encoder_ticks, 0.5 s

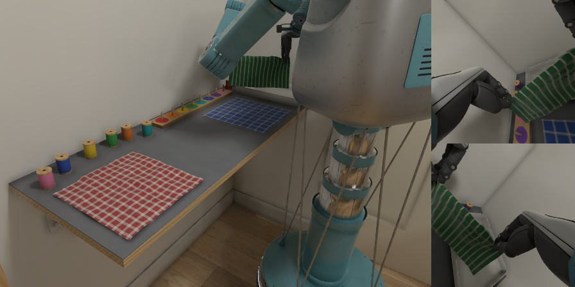R joints 34 -2 -51 106 -22 -106 57, 472 -27 182, 15 -7 -99, 95 -28 16, 0, tips 15 37 124, 21 45 124, 5 45 125. L joints 36 27 -30 105 30 -71 15, 550 153 182, 15 -7 -99, -91 37 -16, 0, tips 15 -38 124, 22 -48 125, 4 -44 124. Torso joints 361. Base. Camera -620 702 461, 82 -33 -47, -36 -93 3
2436,2029,1472,3250,1792,840,2692,0,15,37,124,21,45,124,5,45,125,2454,2350,1706,3241,2384,1243,2219,0,15,-38,124,22,-48,125,4,-44,124,361,0,0,2048

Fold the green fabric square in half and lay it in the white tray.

2416,2054,1469,3266,1719,801,2730,0,20,72,106,17,23,111,5,35,118,2520,2290,1661,3107,2465,1346,2084,0,20,-72,106,17,-24,111,6,-34,118,361,0,0,2048
